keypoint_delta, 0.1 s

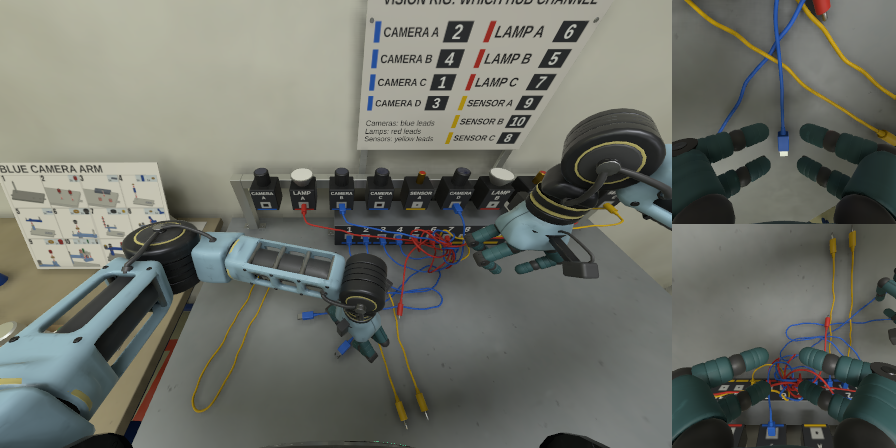R 286 340 218, 1 100 0, -100 1 0, 25, tips 19 -21 109, 19 21 109, -19 21 109, -19 -21 109. L 41 526 164, 0 100 -1, 67 0 -75, 25, tips 19 21 109, 19 -21 109, -19 -21 109, -19 21 109. Base. Head 0 47. Camera 573, 0 73 68, 100 0 0

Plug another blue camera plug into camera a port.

R500500500504500500495500500t500500500i500500500m500501500r500500500 L499506500503499497497500503t500500500i500500500m500500500r500500499 B500500500
